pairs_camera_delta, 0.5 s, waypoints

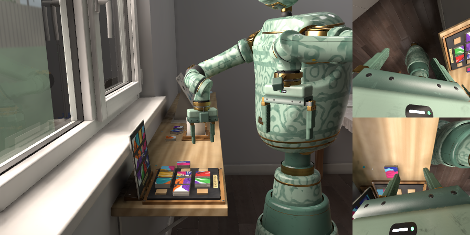R 104 86 1479, 4 98 19, 99 -7 14, 62. L 287 35 981, 4 98 20, -70 -11 70, 110. Base. Camera 480, -4 -98 -20

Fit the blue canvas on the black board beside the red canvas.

R: position x=-15 y=-54 z=+107 rotation rx=+0.6 ry=+10.2 rz=+1.9 | L: position x=+0 y=+0 z=+0 | base forward=+0 left=+0 turn_left=+0.0
